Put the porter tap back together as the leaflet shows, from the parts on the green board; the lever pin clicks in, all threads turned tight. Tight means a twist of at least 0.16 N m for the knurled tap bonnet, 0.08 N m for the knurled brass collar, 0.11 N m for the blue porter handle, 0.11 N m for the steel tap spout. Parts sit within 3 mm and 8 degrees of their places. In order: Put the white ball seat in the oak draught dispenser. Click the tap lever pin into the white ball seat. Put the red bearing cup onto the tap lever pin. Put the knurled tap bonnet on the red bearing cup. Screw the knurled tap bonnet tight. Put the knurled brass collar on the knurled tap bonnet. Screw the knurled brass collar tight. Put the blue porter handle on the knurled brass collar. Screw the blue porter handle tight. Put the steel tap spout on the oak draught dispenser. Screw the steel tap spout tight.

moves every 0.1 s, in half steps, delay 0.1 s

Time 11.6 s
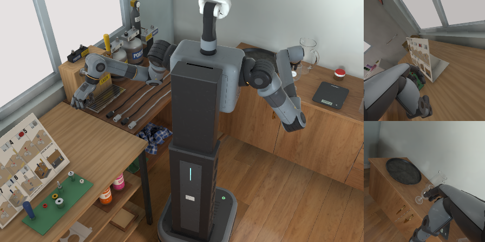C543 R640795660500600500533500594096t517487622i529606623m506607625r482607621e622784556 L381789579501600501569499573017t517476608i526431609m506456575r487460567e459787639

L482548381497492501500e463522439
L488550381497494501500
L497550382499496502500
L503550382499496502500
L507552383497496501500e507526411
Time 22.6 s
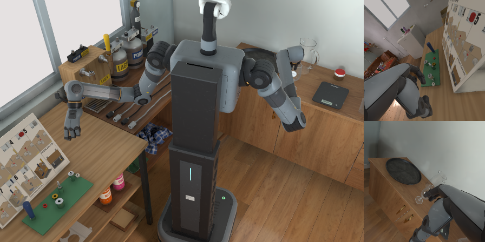C543 R640795660500600500533500594096t517487622i529606623m506607625r482607621e622784556 L373806552500600501499499600016t517477608i526431609m506456574r487460566e447792615

L517586402498436499500
L506588413498442499500
L495586428497448501500e463484433
L488570451497460501500e471486438
L491546471500476500500e482488455
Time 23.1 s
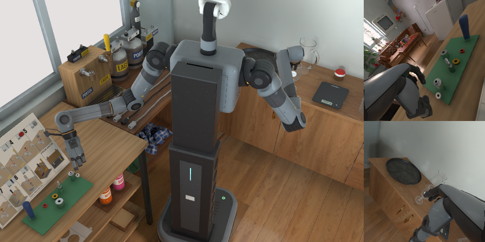C543 R640795660500600500533500594096t517487622i529606623m506607625r482607621e622784557 L375829528500600500447500584016t517477608i526431609m506456574r487460566e438789601

L494522487500488500500e493494472
Le502500484
hold
L500500500
hold
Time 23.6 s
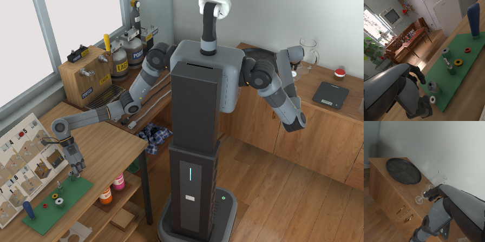C543 R640795660500600500533500594096t517487622i529606623m506607625r482607621e622784557 L374833526500600500440500580016t517477608i526431609m506456574r487460566e436788594

L500500500
hold
hold
L497508508
L497520514
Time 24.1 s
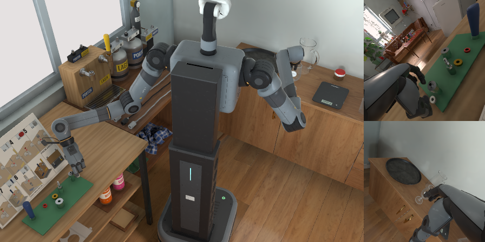C543 R640795660500600500533500594096t517487622i529606623m506607625r482607621e622784557 L374834526500600500440500580016t517477608i526431609m506456574r487460566e436788594

L496534518
L496544516
L498540510
L500528504e507502492
L500514500e509504488
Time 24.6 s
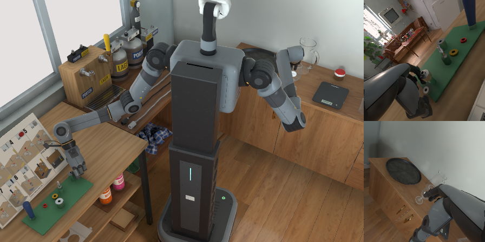C543 R640795660501600500533500594096t517487622i529606623m506607625r482607621e622784557 L373843530500600500440500580016t517477608i526431609m506456574r487460566e436788595

Le506502489
hold
hold
hold
hold
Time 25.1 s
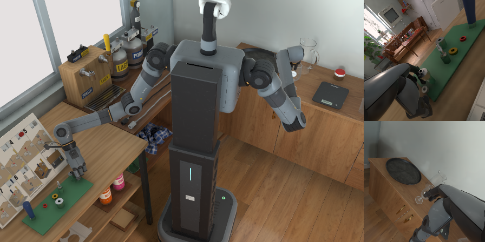C543 R640795660501600500533500594096t517487622i529606623m506607625r482607621e622784556 L374844530500600500440500580016t517477608i526431609m506456574r487460566e437789593

hold
Lt500495500i500505500
hold
Li500505500
Lt500498500i500505500
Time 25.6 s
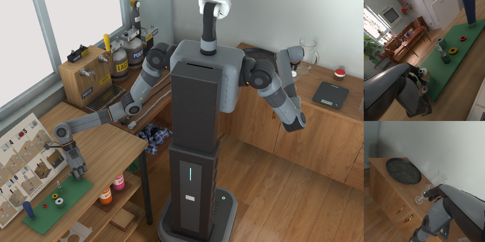C543 R640795660500600500533500594096t517487622i529606623m506607625r482607621e622784556 L374844530500600500440500580010t517472608i525436609m506456574r487460566e437789593

Li500505500
Lt500498500i500505500
Lt500497500i500506500
Lt500497500i500506500
Lt500501500i500501499
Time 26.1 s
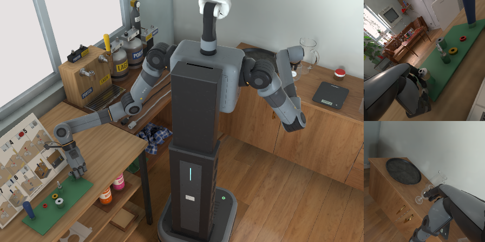C543 R640795660500600500533500594096t517487622i529606623m506607625r482607621e622784556 L374844530500600500440500580004t517470608i525443610m506456574r487460566e437789593

Lt501498498i500503497r500500499
Lt501496498i500504497m500500497r500500497
Lt500496498i499504498
Lm500500497r500500497
Lt500497502i500502502m500500503r500500503
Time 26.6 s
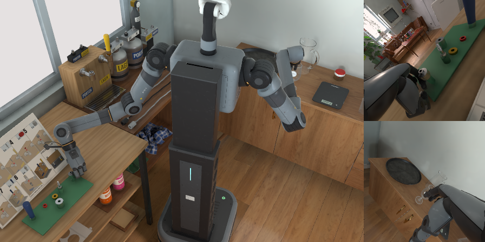C543 R640795660501600500533500594096t517487622i529606623m506607625r482607621e622784556 L373844530500600500440500580000t518467606i524448607m506456572r487460564e437789593

Lt500496502i500502502
Lt500496501
Lt500495500
Lt500495500
Lt500495500
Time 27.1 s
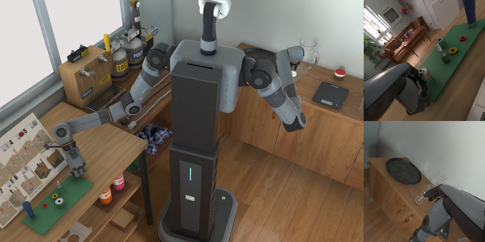C543 R640795660500600500533500594096t517487622i529606623m506607625r482607621e622784556 L373844530500600500440500580000t517462608i524449609m506456575r487460567e437789593

Lt500499499i500503499m500500499r500500499
Lt501499498i500503498m500500497r500500497
hold
L500494500t500502499i500497499m500500499r500500499
L500488500t499509502i501488501m500500501r500500501
